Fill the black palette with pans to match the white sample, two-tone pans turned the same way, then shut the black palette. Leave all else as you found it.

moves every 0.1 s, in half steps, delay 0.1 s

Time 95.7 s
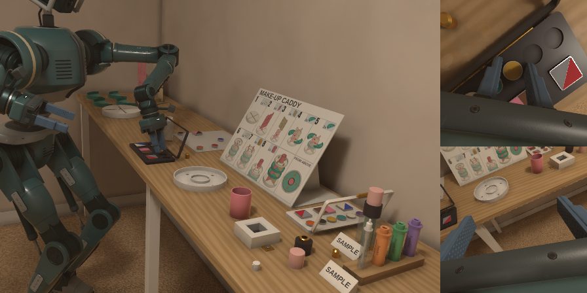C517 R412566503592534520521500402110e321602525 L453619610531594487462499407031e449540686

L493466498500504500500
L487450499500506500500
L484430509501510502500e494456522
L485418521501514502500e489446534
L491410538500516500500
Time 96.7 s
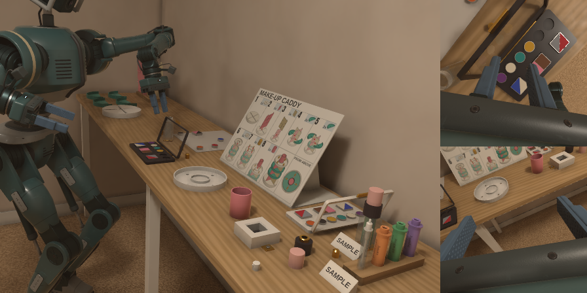C517 R412566503592534520521500402110e321602525 L452583628526594481442499419036e438523714

L526476595502516501500e439512597
L529492600502518501500e433522591
L530502602502518501500e430528585
L532506601502518499500
L531516599502518499500
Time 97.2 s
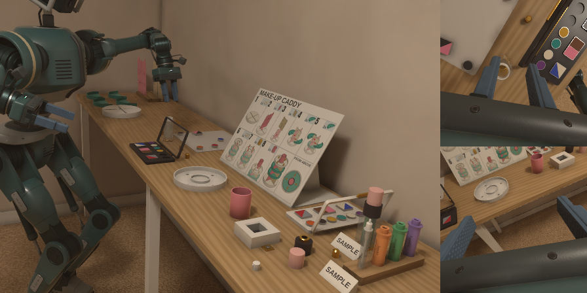C517 R412566503592534520521500402110e321602525 L459580651523595478431499427036e425527733

L526530597502516501500
L521554584502516501500
L514572569500518500500
L510586551502518499500
L504588536502516499500
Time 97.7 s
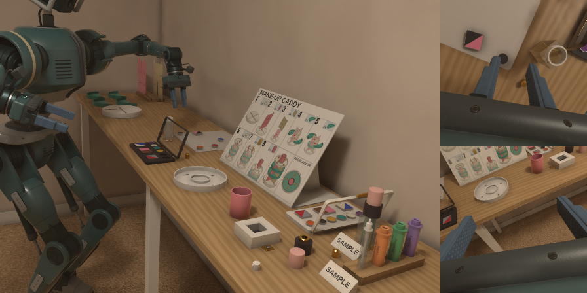C517 R412566503592534520521500402110e321602525 L465595673518595475420500440036e408538746

L497578521502512499500
L495562514500510500500
L497542505500508500500
L499526502
L500510500
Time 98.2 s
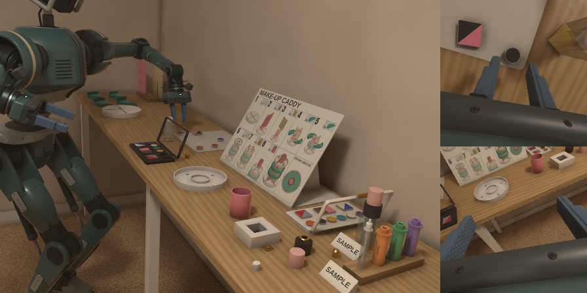C517 R412566503592534520521500402110e321602525 L464609676516595474415500447036e407540747

hold
L500500500
hold
L499502498
L506518490
L512534484
L512540484e531500485
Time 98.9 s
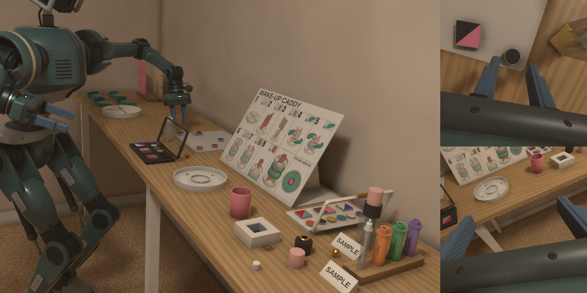C517 R412566503592534520521500402110e321602525 L465612675516595474415500447036e410541745

L508536490e524500487
L505524495e514500492
L501516498e507500496
hold
L500502500
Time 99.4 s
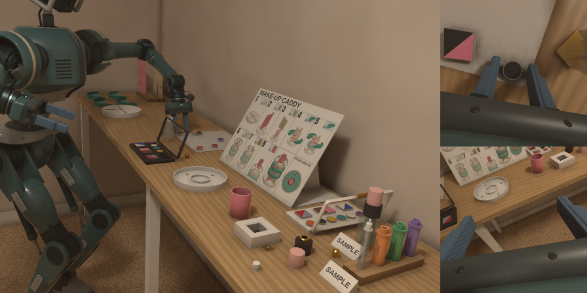C517 R412566503592534520521500402110e321602525 L466619673516595474415500447036e414540743

hold
L500500500502500499485
hold
L500500500
hold
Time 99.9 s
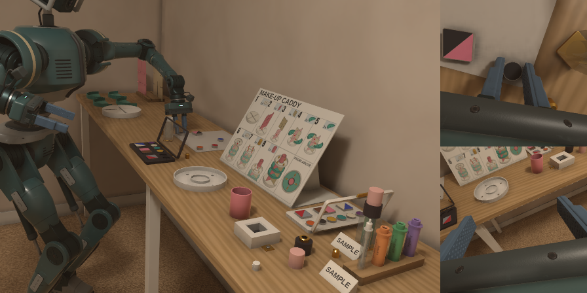C517 R412566503592534520521500402110e320602525 L466619673516595474415500447025e414540743

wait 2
L500492500
L500482500
L507466494498498501500
L515452488498494501500
L530442471500490500500
L541438454500486500500
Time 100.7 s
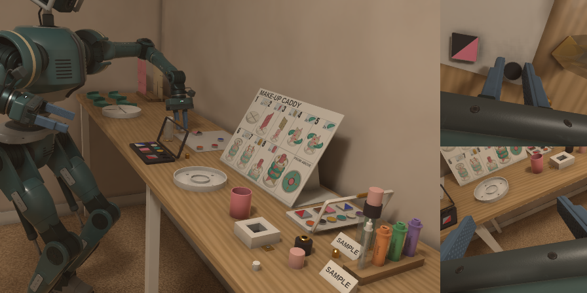C517 R412566503592534520521500402110e320602525 L468611672517595474417500444025e415539742

L543438437500484500500
L534436427500484500500
L512434422499482498500e549464452
L489434420499482498500
L466438422500484500500
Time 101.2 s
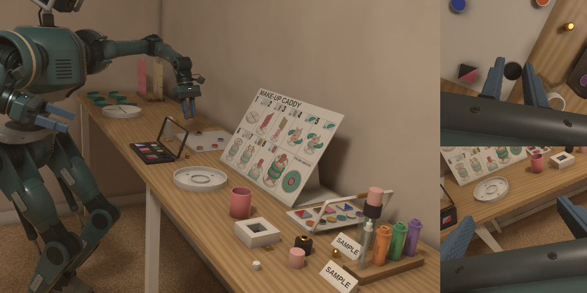C517 R412566503592534520521500402110e320602525 L475595654521595477426500433025e428531731

L451446424500484500500
L440454425500484500500
L436464424498482501500e530462444
L435480420498482501500
L440496417500484500500
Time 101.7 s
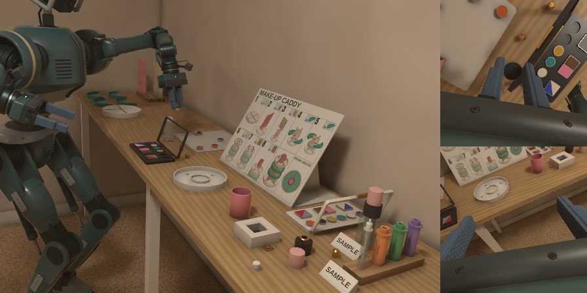C517 R412566503592534520521500402110e321602525 L461583634524595481437500422025e436522717

L450520416500484500500
L461544417498482501500
L480568427498482501500
L496582439498484501500e529530416
L507588450500484500500
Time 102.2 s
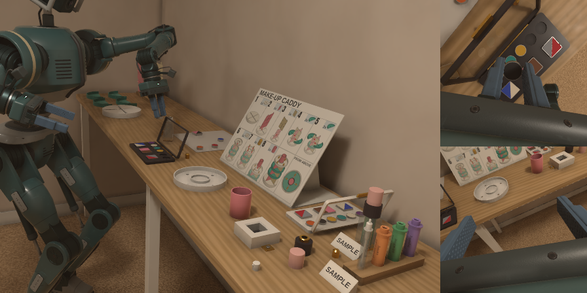C517 R412566503592534520521500402110e321602525 L451593614527595485450500414025e446524693

L512584460500484500500
L512572468500488500500
L510558475499490498500
L505540482498492499500
L503524489
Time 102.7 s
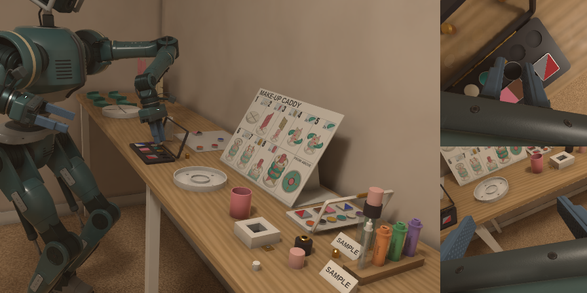C517 R412566503592534520521500402110e321602525 L453611604528595488460500408025e449534681

L503510495
hold
hold
hold
L510504497
L519510493501500502500
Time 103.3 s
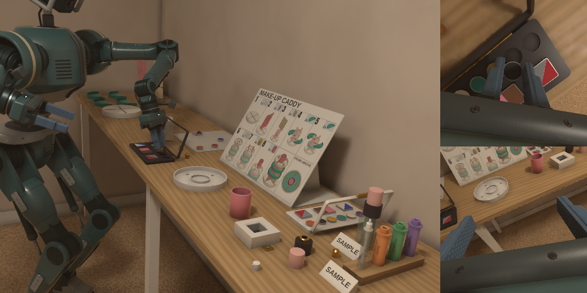C517 R412566503592534520521500402110e321602525 L454614603529595487461499408025e449535680

L519514493
L513514494
L508514498
L502512499
L500510500
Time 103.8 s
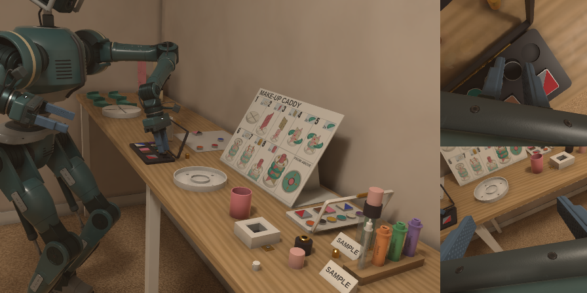C517 R412566503592534520521500402110e321602525 L457617602528595488461499408025e449538679

L500510500
L500508500
L500504500500500500510
L500502500500500500506
hold
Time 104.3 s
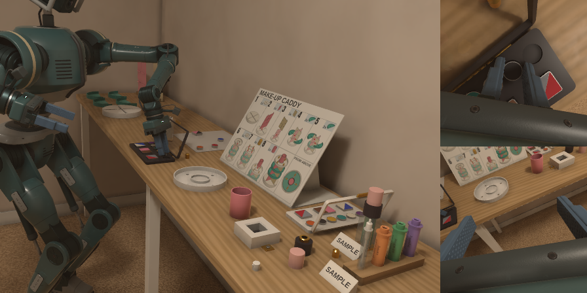C517 R412566503592534520521500402110e321602525 L457619602528595488461499408032e449539679

hold
hold
hold
L500492500e499488498
L498482499500500500505
L493464496500504500500
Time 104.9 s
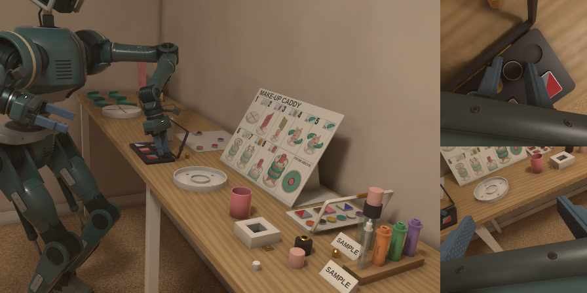C517 R412566503592534520521500402110e321602525 L457618602528595488461499408035e449537679

L488448493500510500500
L492426494500516500500
L499410498500518500500
L512400505500522500500
L525400514500524500500e488450540
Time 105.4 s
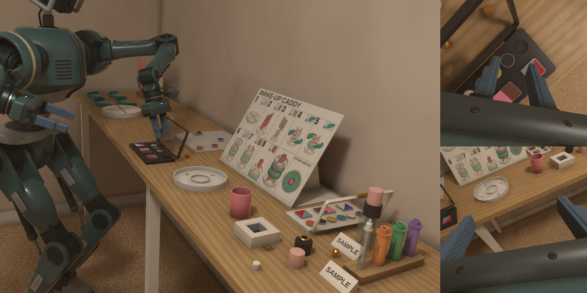C517 R412566503592534520521500402110e321602525 L456598601526595484449499414036e448527684

L540406526499524498500
L551418536499522498500
L565448551500522500500
L575478563500524500500
L577510570500524500500
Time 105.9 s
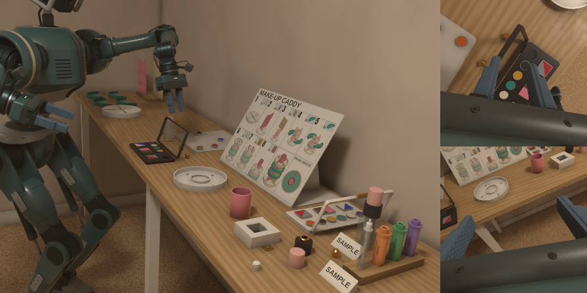C517 R412566503592534520521500402110e320602525 L471581612523595478432500427036e445522698

L573530569499524498500
L563552566499524498500
L551570559499524498500
L533584547500524500500
L518588535500522500500e495540520
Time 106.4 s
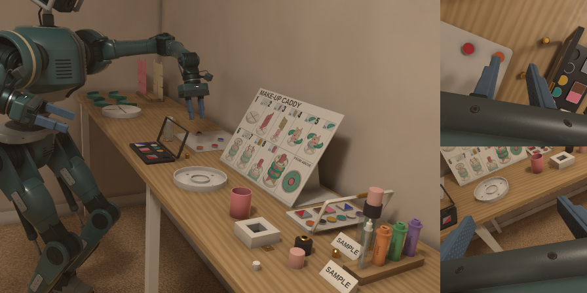C517 R412566503592534520521500402110e320602525 L486592627519594473419499441036e443531708

L506578523499518498500e497530511
L503562518499514498500
L501544512499510498500
L500524508500506500500
L499512504
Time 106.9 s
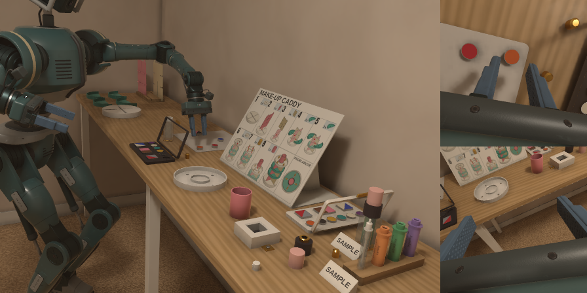C517 R412566503592534520521500402110e321602525 L487609632516594470412500453036e442539712

hold
hold
hold
L506516490
L511534480
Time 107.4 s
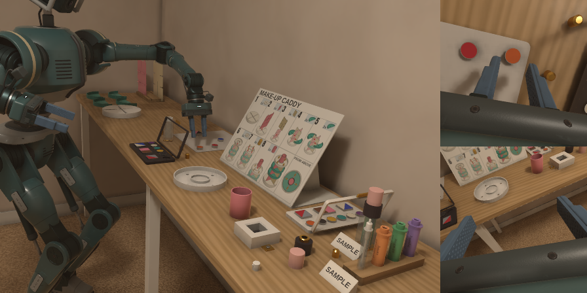C517 R412566503592534520521500402110e321602525 L488611632515594470412500453036e442540711

L509542481
L507536488
L505526495499500498500
L501516498
L500506500
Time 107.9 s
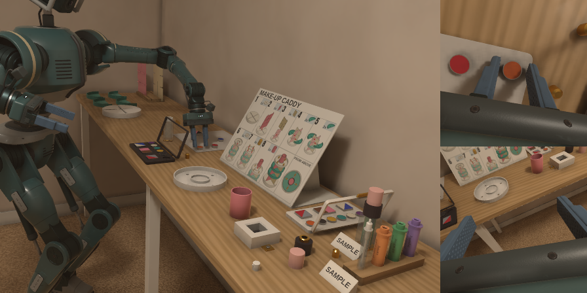C517 R412566503592534520521500402110e321602525 L489619629516594470412500453036e444544707

hold
L500500500500500500485
hold
hold
hold
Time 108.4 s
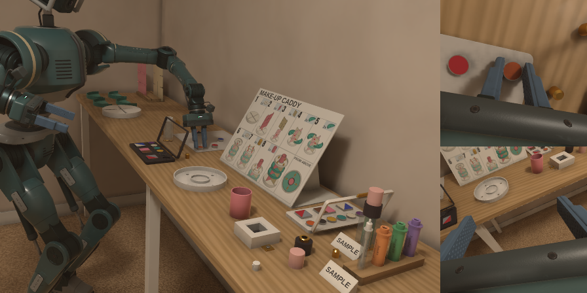C517 R412566503592534520521500402110e321602525 L489619629516594470411500453025e444544707

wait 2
L500492500
L500480500
L507462502500496500500
L515446502500490500500
L525428500500484500500
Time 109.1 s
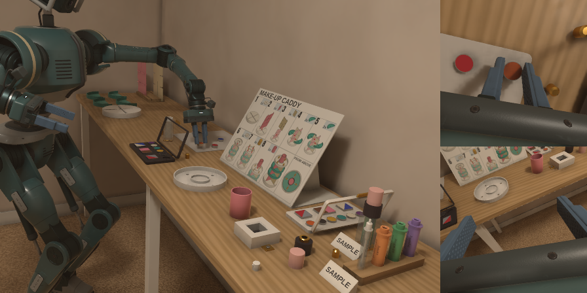C517 R412566503592534520521500402110e321602525 L491612629517594471413500451024e444541708

L528414490500480500500
L503410472500478500500e505448480
L469412454500476500500e504446478
L444422445500476500500e503448474
L432432440500476500500e503456472
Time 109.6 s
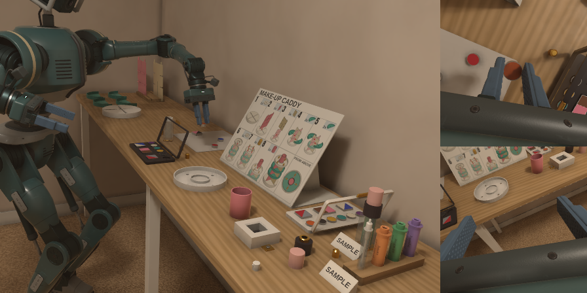C517 R412566503592534520521500402110e321602525 L488590621522594475425500434024e444529703

L423448436500476500500e504460462
L418460433500476500500
L416488434500476500500
L419518437500476500500
L432556446500476500500
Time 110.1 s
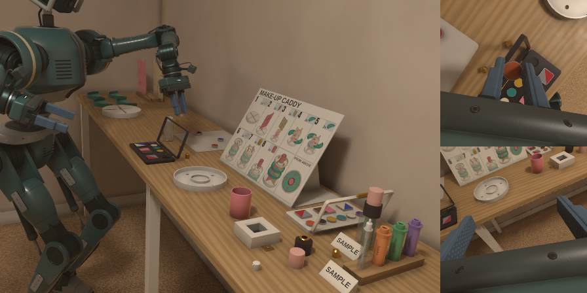C517 R412566503592534520521500402110e321602525 L466584605528594480440501420024e446522690

L449582456498478501500
L467598470498478501500
L482598480498478501500e509544450
L492584488500482500500e506538461
L495568491500486500500e504536468
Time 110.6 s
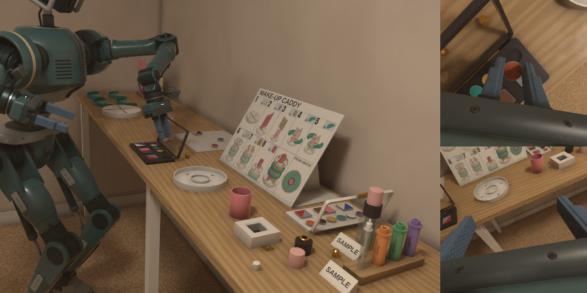C517 R412566503592534520521500402110e321602525 L458607597530594486457500410024e449531676

L497546495500490500500e502524483
L497528497500494500500
L499512498
hold
hold
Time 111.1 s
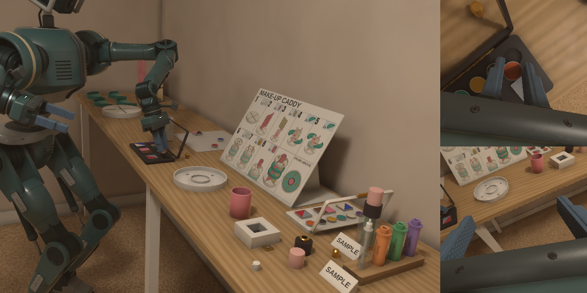C517 R412566503592534520521500402110e321603524 L457614596531594487461500408024e449535673

hold
L512504497498500501500
L521508494499500502500
L521514494
L513514494
L505514497
